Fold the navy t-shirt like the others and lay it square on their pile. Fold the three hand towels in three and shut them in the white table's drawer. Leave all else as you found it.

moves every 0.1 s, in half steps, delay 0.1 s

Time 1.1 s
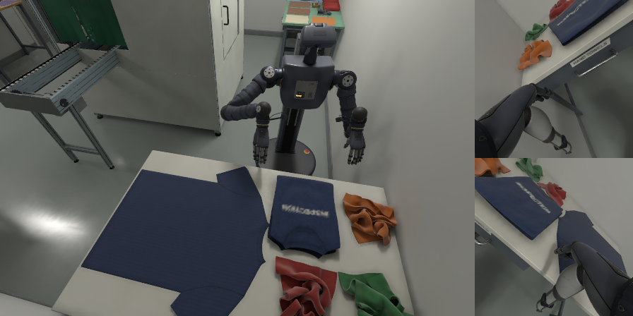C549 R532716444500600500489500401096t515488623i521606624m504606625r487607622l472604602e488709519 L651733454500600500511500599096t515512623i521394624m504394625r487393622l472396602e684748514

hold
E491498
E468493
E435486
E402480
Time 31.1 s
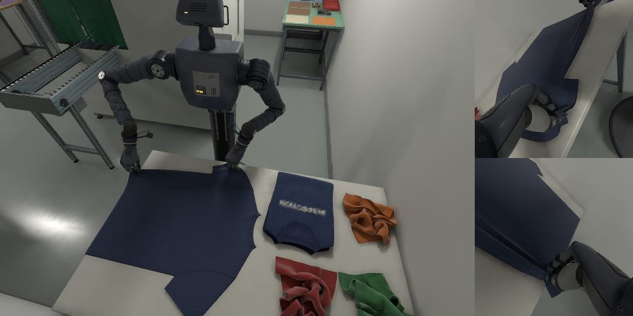C549 R371731433500600500492500400001t516537625i522552626m503553626r488547622l473549610e335654524 L492731436500600500570500572000t515463625i521450626m504453625r488453622l472451609e557698514

hold
B497500500
B488500500
B473500500
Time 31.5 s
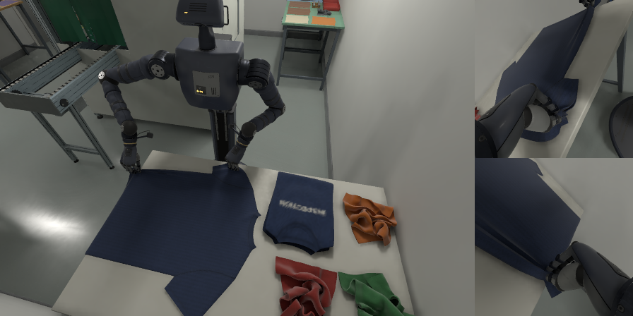C549 R371731434500600500492500400001t516537625i522552626m503553626r488547622l473549610e335654524 L492731437500600500570500572000t515463625i521450626m504453625r488453622l472451609e558698514

B458500500
B448500500
B445500500
B448500500
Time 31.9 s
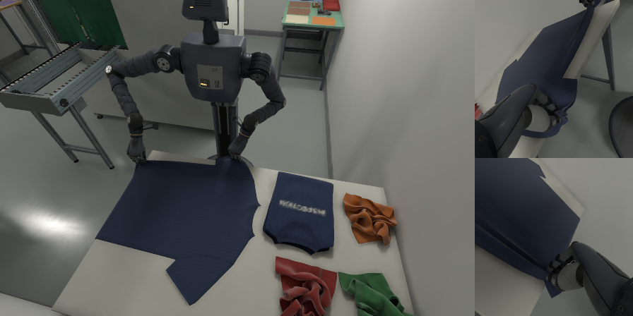C549 R375731452500600500492500400001t516537625i522552626m503553626r488547622l473549610e339654539 L496731455500600500570500571000t515463625i521450626m504453625r488453622l472451609e561698530

B457500500
L499502496 B471500500
hold
hold
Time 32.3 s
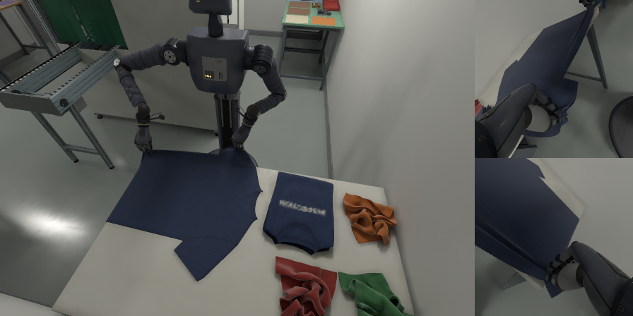C549 R379730468500600499492499400001t516537625i522552626m503553626r488547622l473549610e343654557 L500731471500600500570500572000t515463625i521450626m504453625r488453622l472451609e565698548

hold
hold
hold
hold
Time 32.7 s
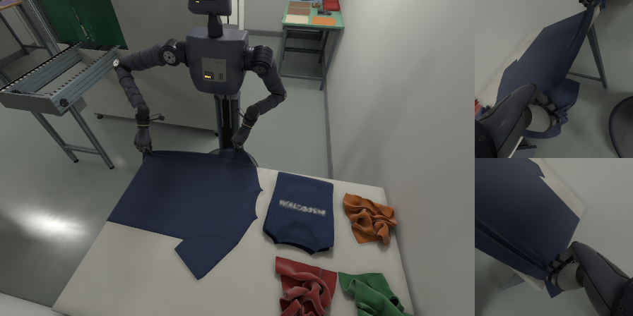C549 R378731467500600500492500400001t516537625i522552626m503553626r488547622l473549610e343654557 L500731470500600500570500572000t515463625i521450626m504453625r488453622l472451609e565698548

hold
hold
hold
hold
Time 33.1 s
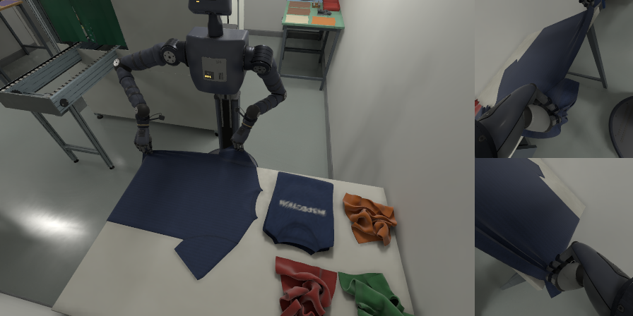C549 R378731467500600500492500400001t516537625i522552626m503553626r488547622l473549610e343654558 L500731470500600500570500572000t515463625i521450626m504453625r488453622l472451609e565698548

hold
hold
hold
hold
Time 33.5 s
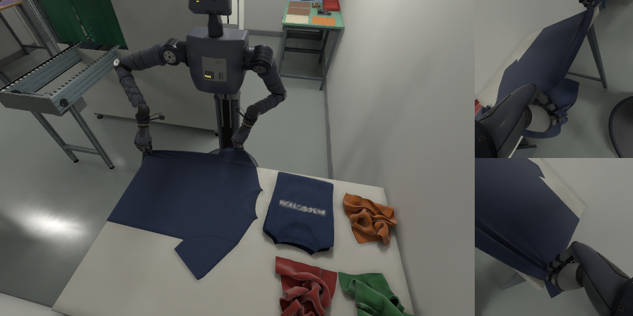C549 R378731467500600500492500400001t516537625i522552626m503553626r488547622l473549610e343654557 L500731470500600500570500572000t515463625i521450626m504453625r488453622l472451609e565698548

hold
R500494498502500500500 L496482484500498500500
R499488496504502499500 L491466467502496498500
R499488494504502499500 L488458458503496497500
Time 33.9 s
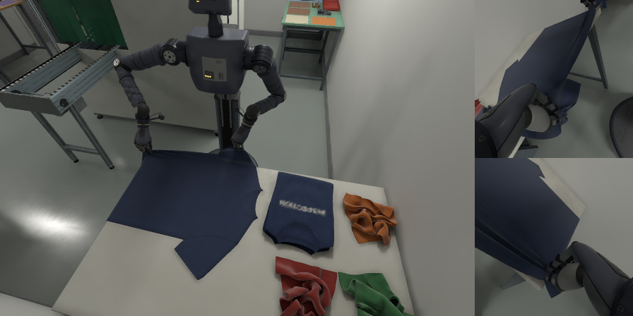C549 R378730467500600501492501400001t516537625i522552626m503553626r488547622l473549610e343654557 L499728468500600500569500572000t515463625i521450626m504453625r488453622l472451609e565699547

R498488492506502499500 L488460458503496497500
R500488492 L488460458502494498500
R500488492504502501500 L487462460502494498500
R498488492506502501500 L486464458
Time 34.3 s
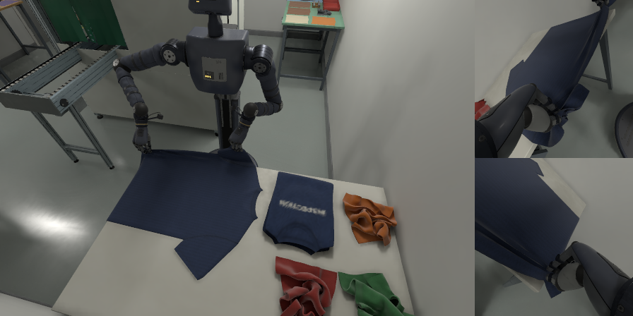C549 R378728466500600504491504401001t515537625i522552626m503553626r488547622l473549610e343654556 L497720459502600502566497575000t515463625i521450626m504453625r488453622l472451609e558706533

R498488490506502499500 L488464456502496500500
R499490488504502499500 L488464454503494497500
R499490488504502499500 L488466456503494497500
R497490488508502498500 L488466456503494497500
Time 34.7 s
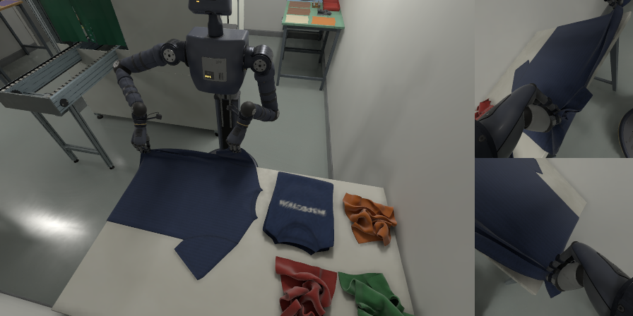C549 R378725464501600508489508401001t515537625i522552626m503553626r488547622l473549610e343655554 L494712450503600504564495577000t515463625i521450626m504453625r488453622l472451609e551709517

R497490486510502500500 L488464454505494497500e472494414
R498490484512504499500 L487462452507492494500e484484403
R498488484512504499500 L489462449507492494500
R498488482512504497500 L488464447507492494500e477478417
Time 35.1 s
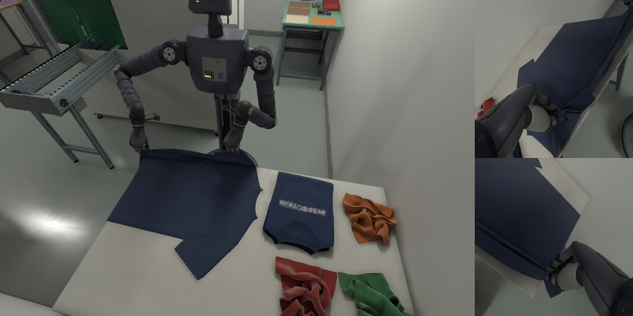C549 R377723461502599515487516402000t515537625i522552626m503552626r488547622l473549610e344659550 L491705440506599508559490580000t515463625i521450626m504453625r488453622l472451609e545708499

R496490482512504497500 L487468450505492497500e488472421
R496494482512502499500 L487476452505492495500e492472430
R496496484512502499500 L489486451507492494500
R496498484512504499500 L489498449509490496500
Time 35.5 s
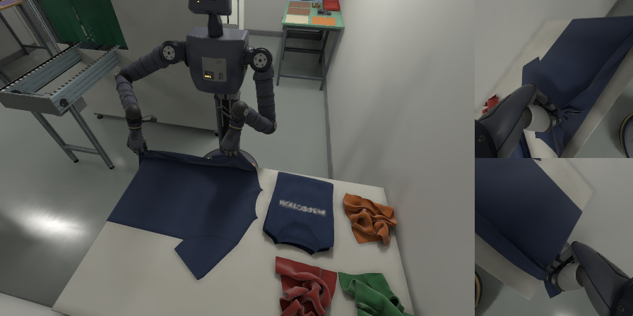C549 R377721458504597524485524404000t515537625i522552626m503552626r488547622l473549610e345663544 L489699430509599513554484583000t515463625i521450626m504453625r488453622l472451609e541703482

R496502482514504497500 L487508450509490496500e488476458
R496504482516504496500 L487516452509490494500e501474459
R496506482516504496500 L489522449509490494500e496476466
R496506484514504499500 L489530449509490496500
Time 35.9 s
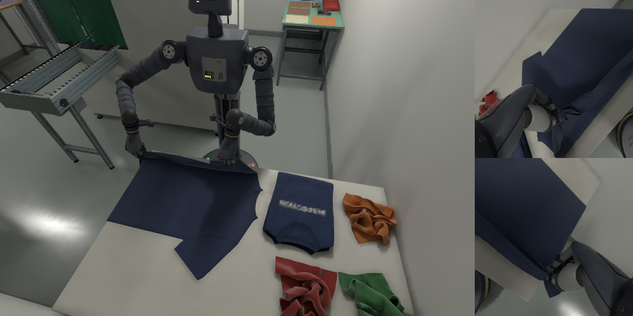C549 R376722454507594534483535408000t515537625i522552626m503552626r488547622l473549610e347667537 L486701419512597521547475585000t515463625i521450626m504453625r488453622l472451609e539698472

R496508484514502499500 L487534450509492496500
R495508485516502496500 L487534452509492496500e493478469
R495508485516504496500 L487534452509490494500e496472464
R496510484514504499500 L489534449509492494500
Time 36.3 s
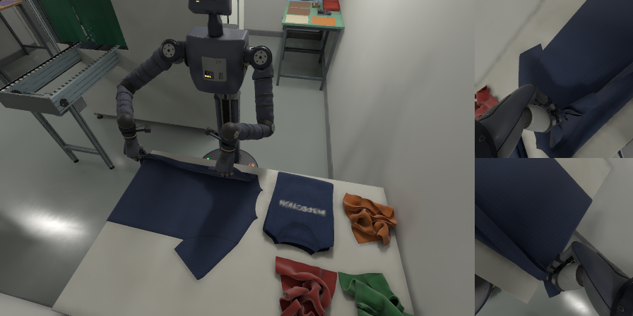C549 R375723451510589544482545413000t515537625i522551626m503552626r488547622l473549610e350670529 L484708409514594530541467585000t514463625i521450625m504453625r488453622l472451609e536693466

R498510484514502497500 L487536450509494496500e485472469
R495510485514502497500 L487536452510494498500e488468466
R495510485514502497500 L489540451509494496500e490462463
R495512485514502497500 L489542449509494496500e481458463
